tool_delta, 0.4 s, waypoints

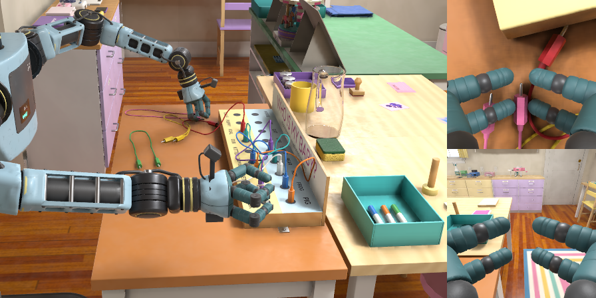R 102 470 838, 100 0 9, 9 -1 -100, 19, tips 19 -18 109, 19 18 109, -19 18 109, -19 -18 109. L -50 693 1714, 36 93 -5, -14 0 -99, 13, tips 19 14 109, 19 -15 109, -19 -14 108, -19 15 109. Base. Camera 696, 1 42 91, 100 -2 0

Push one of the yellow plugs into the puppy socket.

R500500500500500500499t500500500i500500500m500500500r500499500 L500500501500500500487t500493500i500507500m500500501r500498500 B500500500
